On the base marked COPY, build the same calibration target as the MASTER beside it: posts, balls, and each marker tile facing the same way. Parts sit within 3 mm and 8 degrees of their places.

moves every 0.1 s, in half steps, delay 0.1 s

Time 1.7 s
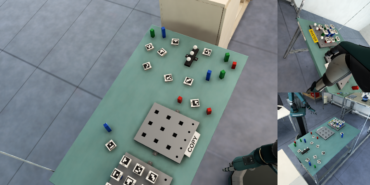C562 R570775294500600499400500494072t515488623i516605624m506544574e653655303

R500476500e484464499
hold
hold
hold
hold
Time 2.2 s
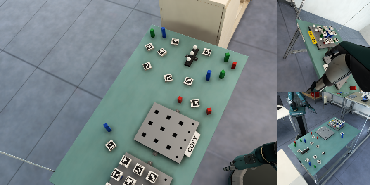C562 R570771294500600499400500494072t515488623i516605624m506544574e651648303

hold
R490520532500512500500t500511501i499489501
R480540568497522500500
R461556597497532500500t500514501i500486501
R447562614497536500500t500512500i500487500
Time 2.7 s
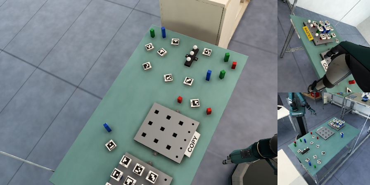C562 R567776302500600498400500504056t515498624i515595625m506544574e646649304

R437564624499536501500t500513500i500487500
R430560628499532501500t500513500i500488500
R426554630500530503500t500504500i500497500
R426548630500528503500t500513499i501488499m500500498
R427546631500526503500t500502500i500498500m500500501
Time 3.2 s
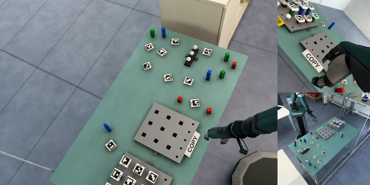C562 R550792331499600495405501533034t515513624i515579625m506544574e621660315

R429542633500526503500t500502500m500500501
R432540636500524503500m500500501
R433538637500522503500
R436536637500520503500
R437534638500520503500
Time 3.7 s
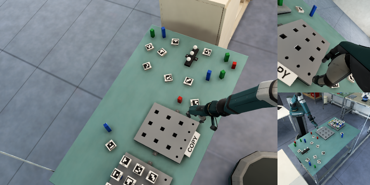C562 R531802364497600494414501551029t515516624i515577625m506544574e607677331

R440532638500518503500
R447530634500518503500
R457524613500514503500
R470518586501510501500
R484508549
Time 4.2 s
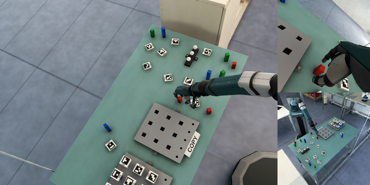C562 R517810395496600493422501563029t515516624i515577625m506544574e600697346

hold
hold
hold
hold
hold
R500510500t500506500i500495500
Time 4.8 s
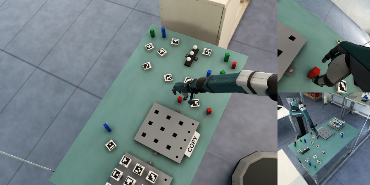C562 R516811399495600494423500564029t515516624i515577625m506544574e599702349

R500522500
R500530500i500495500
R500528500t500505500i500495500
R500522500t500504500i500495500
R501514501t500504500i500495500
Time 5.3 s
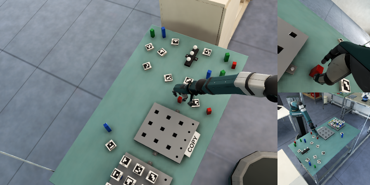C562 R516816399495600494423500564020t515522624i515571625m506544574e598706349

R501508501t500504500i500495500
Rt500504500i500495500
Rt500505500i500495500
Rt500505500i500495500
Rt499505500i500495500
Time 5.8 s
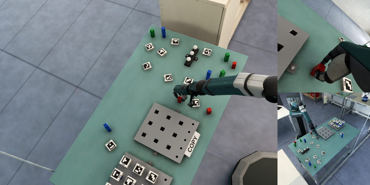C562 R516818399495600494423500564010t516528625i516564626m506544574e598707350

Rt500501500i500498500
Rt500504498i500495498m500500499
Rt501509497i501491497m500500497
Rt501510497
Rm500500497
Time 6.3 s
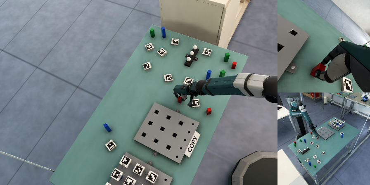C562 R516818399495600494423500564007t515530624i515561625m506544573e598707350

R499496496i502491498m500500497
R490482484499498501500m500500497
R479468470499496501500i501491497m500500497
R463464446499492501500
R451468428497490503500m500500497
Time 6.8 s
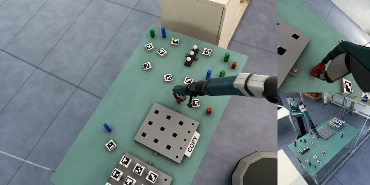C562 R514814396495600494422500563007t515530624i516561626m506544569e598705348

R444476418497490503500
R445486419497490503500
R455492432497492503500m500500497
R466496449497494503500
R480498472
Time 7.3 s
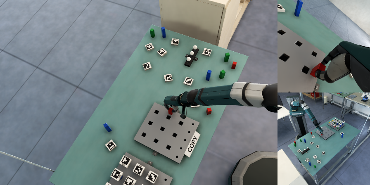C562 R501809378493599491417499556007t515530624i515561625m506544565e593703339

R492500489m500501499
hold
R500498497
R501500499
R500508500
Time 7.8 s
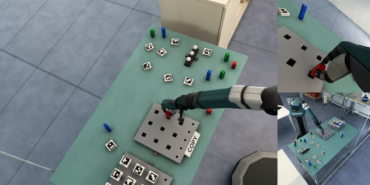C562 R499809374493599490417499555007t515530624i515561625m507545563e592704337

R500516500501500501500
R499518499
R500516497
R501514499
R500514500500498500500
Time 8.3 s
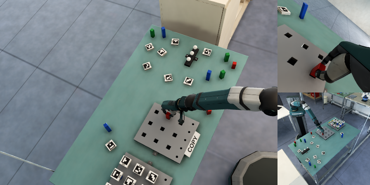C562 R498812373492599491416498555007t515530624i515561625m507545563e592706337

R499514499504494499500
R499514496506490497500
R500508497504492499500
hold
hold
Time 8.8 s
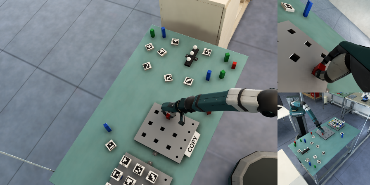C562 R498816373494600493414498551007t516530624i515561625m507545563e591709337

R500500500500500500500
Rt500507498i501494498
Rt500502499i500498499
Rt500499500i500501500
Rt500497500i500503500
Rt500495500i500505500
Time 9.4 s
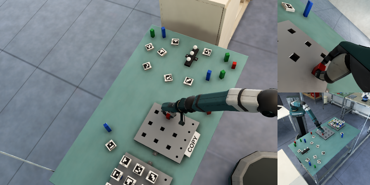C562 R498816373494600494414498551009t516529624i515562625m507545563e591709337

Rt500485500i500516500m500498503
Rt500488500i500513500m500499504
Rt500492500m500499509
Rm500499507
Rm500500506
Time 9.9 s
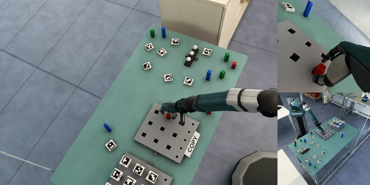C562 R498816373494600494414498551028t515516624i515576625m507543568e591709337

hold
Rm500501502
R500494500
R500472500
R504452504
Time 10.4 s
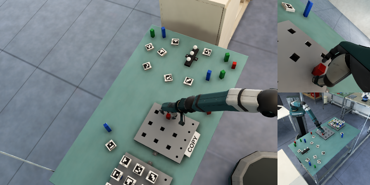C562 R498816373494600494414498551029t515516624i515577625m507544574e591708337

R528458526500508500500
R556478554497514500500
R579490577496522501500
R593490591496526501500
R599490594497526503500
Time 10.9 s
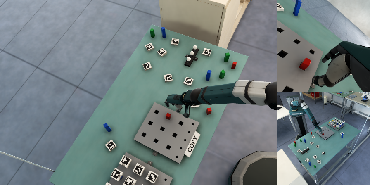C562 R508808383492599493419498558029t516516624i515577625m507544574e596699341

R600490598497528503500
R601490599496528501500
R601490599496528501500
R601490599497528503500
R602492597497528503500
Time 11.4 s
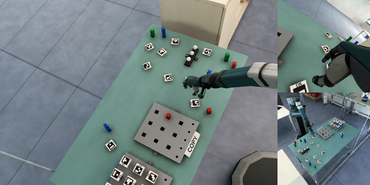C562 R533805407488599492436498577029t516516624i515577625m507544574e608691352

R601490599497528503500
R603492598497528503500
R603496598497528503500
R603500598497528503500
R603504598497528503500
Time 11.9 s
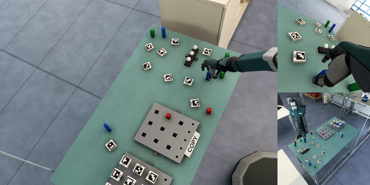C562 R558803431483598493458499591029t516516624i515577625m507544574e620689362

R602508597499528504500
R603510598499528504500
R600512592499526504500
R586510578500522503500
R566508558500516503500
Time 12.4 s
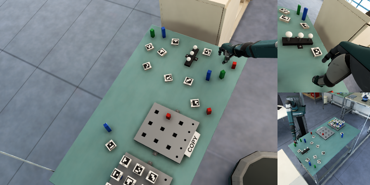C562 R583805455479598496482500598029t516516624i515577625m507544574e631694372

R538502535500510500500
R516500513500504500500
hold
R503500500
hold
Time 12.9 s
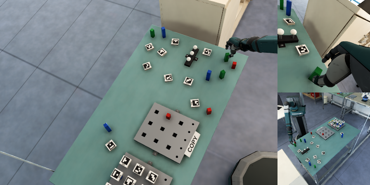C562 R591806463477597497490500599029t516516624i515577625m507544574e635697376

hold
R499510501t500505500i500496500
R500520503
R501528501i500496500
R501528499t500504500i500496500
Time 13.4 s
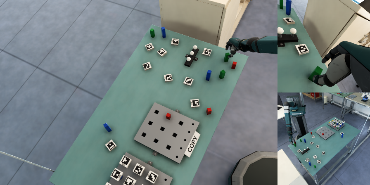C562 R592808464477597498490500599025t516519624i515574625m507544574e635699376

R500520500t500504500i500496500
R500514500i500496500
R500508500t499504500i499496500
Rt499504500i499496500
Rt500504500i500496500
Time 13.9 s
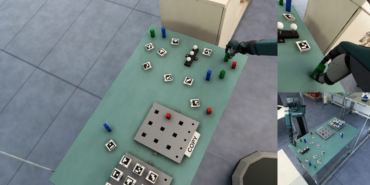C562 R592813464478597497490500599017t516524624i515569625m507544574e635702378

Rt500504500i500495500
Rt500504500i500495500
Rt500504500i500495500
Rt500504500i501495500
Rt500501500i500498500
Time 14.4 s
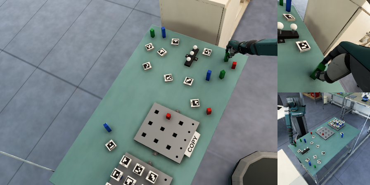C562 R592813464478597498490500599009t515529624i515563626m507544574e635702378

Rt500505498i501495498m500500499
Rt500509497i501491497m500500497
Rt501509497
Rt501509498m500500497
R499496499500498500500m500500497
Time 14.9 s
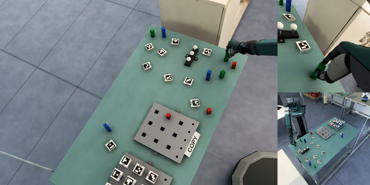C562 R592813464478597498490500599007t515531624i515561625m507544572e635702378

R486474486500496500500i501491497m500500497
R472448469500492500500m500500497
R451432445500488500500
R435432426500484500500m500500497
R425434419500482500500
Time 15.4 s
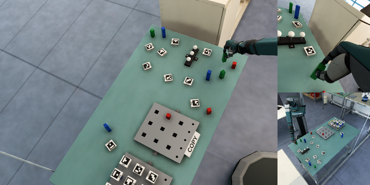C562 R585803456478597497483500599007t515530624i515561625m507544568e633694373

R422434416499482499500
R420438413499480499500i501492498m500500497
R417446411499480499500
R413470406500478500500
R411494405500478500500
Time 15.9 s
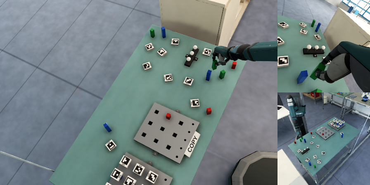C562 R565787434479598493467500594007t515531624i515561625m507544564e628679359

R408510402499478499500
R408512402499478499500
R408514399500476500500
R410514401500476500500
R410516401500478500500
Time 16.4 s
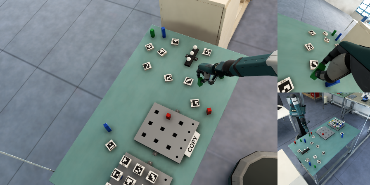C562 R543790409482598489448500585007t515531624i515561625m507544563e618678350

R410514401499478501500
R410514401500478500500
R411514399500476500500
R410512401500478500500
R410514401499478501500
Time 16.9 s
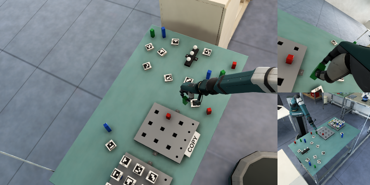C562 R520794385485598486431500573007t515531624i515561625m507544563e607683341

R410514401499478501500
R413516401501478501500
R413520401501480501500
R413524401499480501500
R414526402499482501500
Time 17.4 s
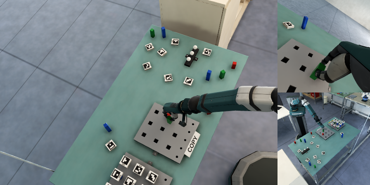C562 R498799360488598483419500559007t515531624i515561625m507544563e596692332

R420526408500482500500
R432524423500486500500
R449520443500490503500
R473510467
R492502486
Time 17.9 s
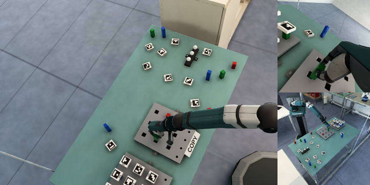C562 R480805341490598482412500548007t515531624i515561625m507544563e586707323

hold
R500500500500500500500
hold
hold
R500504503500500503500
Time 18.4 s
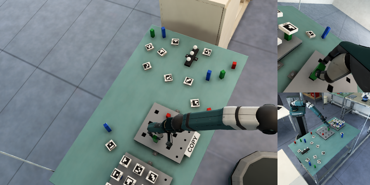C562 R480805340490598482412500548007t515531624i515561625m507544563e586708322

R499510504
R499512504
R500508503t502509498m500501499
R501506501
R501508499
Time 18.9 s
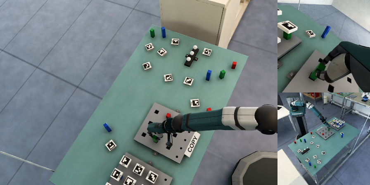C562 R480807341489598482412499548007t515531624i515561625m507545563e585710323

R500512500
R500514500
R501514501499502501500
R501512501496504501500
R501508501
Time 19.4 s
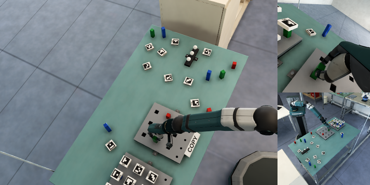C562 R480810340488598481413499549007t516531624i515561626m507545562e585712323

hold
R501502501500500500500
hold
Rt501506498i501493498
R500500500t500502499i500498499
Rt500499500i500501500
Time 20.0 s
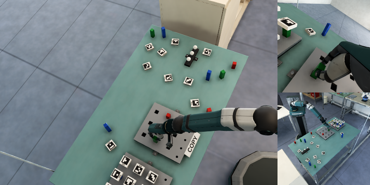C562 R480811341488597481413499549008t516530624i515561625m507545562e585713323

Rt500497500i500503500
Rt500495500i500505500
Rt500484500i500517500m500499505
Rt500488500i500514500m500499504
Rt500492500i500509500m499498508
Rm499499507
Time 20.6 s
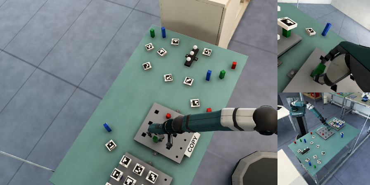C562 R480811341488597481413499549027t515518624i515575626m507544566e585713323

hold
Rm500501504
hold
R500494500
R500472500
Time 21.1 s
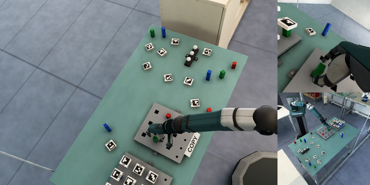C562 R480811341488597481413499549030t515516624i515577626m506544574e585713323

R504450504
R528458526500504500500
R555482550500508500500
R576496571501512499500
R589496584501514499500
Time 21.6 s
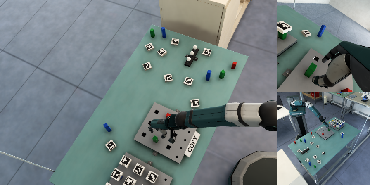C562 R485804345487597481415499552030t515516624i515577626m506544574e588703325

R596496588501516499500
R599498591500518497500
R597498592500518497500
R597498592500518497500
R597498592501518499500
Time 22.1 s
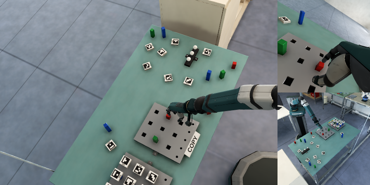C562 R509803367486598484423499564030t515516624i515577626m506544574e598691334

R599498594501520499500
R599496594500520497500
R600496592500520497500
R600496592500520497500
R600498592500522497500
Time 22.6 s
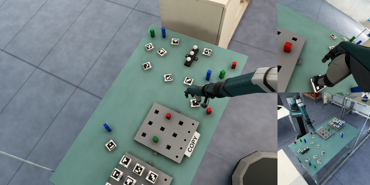C562 R533802390484598488436499577030t515516624i515577626m506544574e609684345

R599498594501522499500
R599498594501522499500
R600498592500522497500
R600498592500522497500
R599508591501522499500
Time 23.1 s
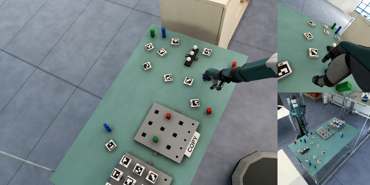C562 R558802413484598491452500588030t515516624i515577626m506544574e620681354

R593518588501520499500
R580522575500516497500
R562520557500512497500
R537510531
R517504511
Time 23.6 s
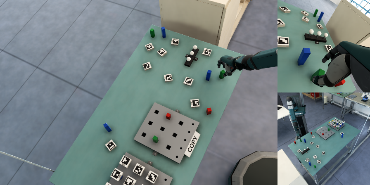C562 R579805433484599494467501594030t515516624i515577626m506544574e628684364

hold
hold
hold
hold
R503508500497520517500t500505500i500495500
R506518500494536528500
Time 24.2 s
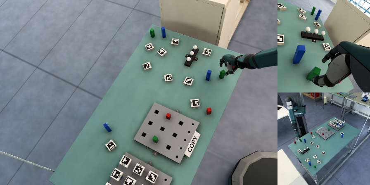C562 R581806434485599495468500595030t515516624i515577626m506544574e629685365

R506524500494528523500t500505500i500495500
R503524500499512510500t500504500i500495500
R500524500t500504500i500495500
R500522500t500504500i500494500
R500514500t500504500i500494500
